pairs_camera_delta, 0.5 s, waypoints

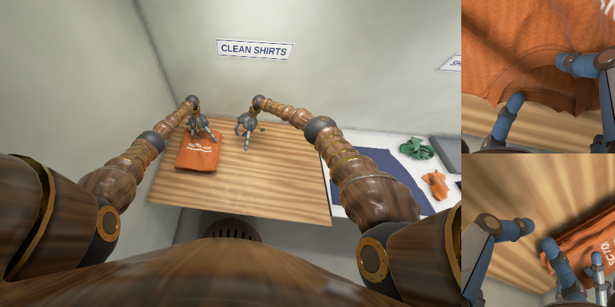R 75 -138 1099, -32 56 76, -94 -7 -34, 20, tips 0 -20 179, 146 0 157, 0 20 179, -146 0 158. L -219 -150 1157, 4 57 82, -60 67 -44, 66, tips 0 43 179, 146 0 157, 0 -43 179, -146 0 158. Base. Head 5 60. Camera 1820, 0 -49 -87

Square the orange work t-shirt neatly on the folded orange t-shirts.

R: position x=+0 y=+0 z=-1 rotation rx=+0.0 ry=+0.1 rz=+0.2 thumb thumb_x=+0 thumb_y=-1 thumb_z=+0 index index_x=-1 index_y=+0 index_z=+0 middle middle_x=+0 middle_y=+0 middle_z=+0 ring ring_x=+0 ring_y=+0 ring_z=+0 | L: position x=-2 y=+8 z=+10 rotation rx=-0.3 ry=-0.1 rz=+0.1 grip=-1 thumb thumb_x=+0 thumb_y=+0 thumb_z=+1 index index_x=+0 index_y=+0 index_z=+0 middle middle_x=+0 middle_y=+0 middle_z=+0 ring ring_x=+1 ring_y=+0 ring_z=+0 | base forward=+0 left=+0 turn_left=+0.0
